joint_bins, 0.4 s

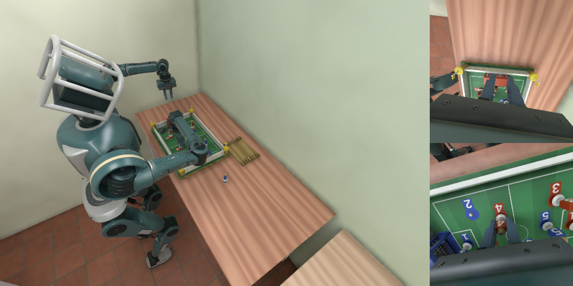R joints 74 -2 -91 84 -106 88 87, 385 104 59, 1 1 -100, 0 100 1, 21. L joints 101 68 -96 94 95 -94 108, 459 395 203, 0 -1 -100, 99 -14 0, 25. Torso joints 390. Base. Camera 100 -703 925, 38 58 -72, 84 -54 1

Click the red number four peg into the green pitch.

128 126 128 126 128 129 128 74 128 128 128 128 128 128 128 57 129 128 128 128
